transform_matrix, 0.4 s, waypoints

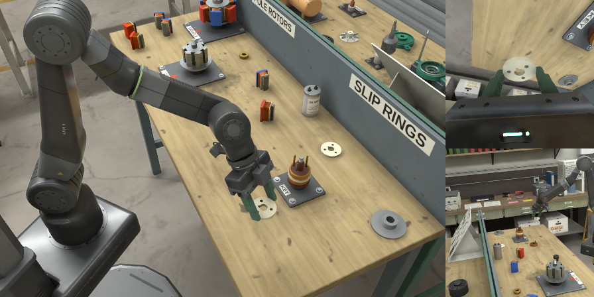R 227 -490 133, -6 -40 -91, 99 -14 -1, 59. Camera -311 -716 903, 60 37 -71, 48 -88 -4
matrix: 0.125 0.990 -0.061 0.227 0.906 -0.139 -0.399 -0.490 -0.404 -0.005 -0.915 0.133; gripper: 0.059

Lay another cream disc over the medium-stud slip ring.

matrix: -0.150 0.986 0.069 0.304 0.904 0.165 -0.395 -0.499 -0.401 0.004 -0.916 0.154; gripper: 0.053
